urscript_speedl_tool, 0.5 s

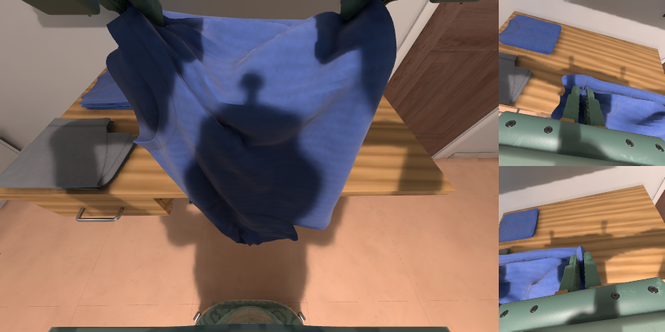R 106 46 222, -9 65 76, 99 0 11, 10. L -102 52 219, -1 66 75, 100 0 2, 10. Base. Head 0 54. Camera 1192, 0 81 58, 100 0 0

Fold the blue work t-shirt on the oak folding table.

speedl(in_tool([0.001, 0.011, 0.126, 0.00, 0.04, 0.00]), a=5) # right
rq_move(242) # right
speedl(in_tool([0.000, 0.000, 0.126, 0.00, 0.04, 0.00]), a=5) # left
rq_move(243) # left
set_base([0.000, 0.000, 0.000])
set_head([0.00, 0.00])
